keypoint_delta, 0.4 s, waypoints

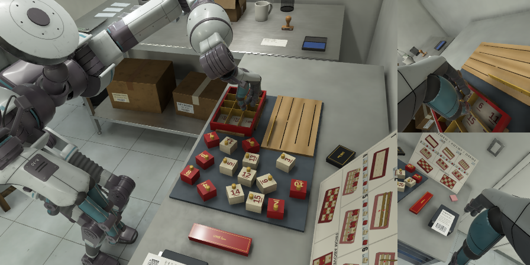R -259 481 345, -1 100 0, 93 1 -36, 119, tips 21 -14 152, 30 130 154, 6 130 155. L 108 673 928, -1 100 7, -72 5 -69, 15, tips 21 -40 153, 34 -75 154, 9 -75 155. Base. Camera 765, -6 65 76, 100 9 0

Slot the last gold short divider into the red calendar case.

R500500500t500500500 L534501466497500505515502472t500500500i500499501m500499500 B500500500
